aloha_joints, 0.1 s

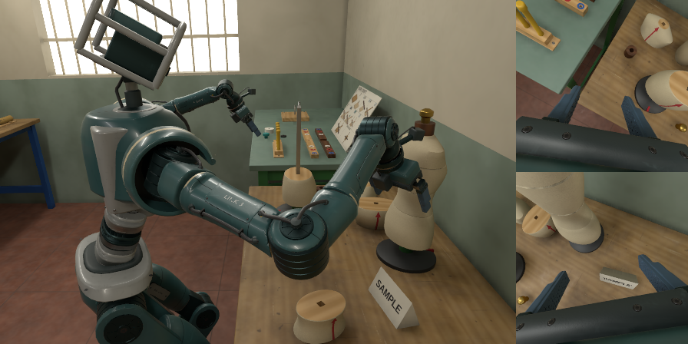R joints 66 69 -47 102 -105 80 17, 534 -379 286, 54 9 -84, 18 -98 1, 110. L joints 66 70 -49 104 -104 78 19, 531 373 272, 54 -10 -84, -18 -98 0, 66. Torso joints 352. Base. Camera -92 -903 651, 41 83 -37, 89 -45 -2
[1.145, 1.228, -0.855, 1.808, -1.823, 1.358, 0.328, 0.60, 1.156, 1.211, -0.820, 1.777, -1.824, 1.402, 0.300, 1.00, 0.352, 0.000, 0.000, 0.000]

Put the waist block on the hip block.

[1.145, 1.229, -0.855, 1.812, -1.824, 1.360, 0.330, 0.60, 1.155, 1.215, -0.819, 1.779, -1.821, 1.399, 0.299, 1.00, 0.352, -0.014, -0.021, -0.028]
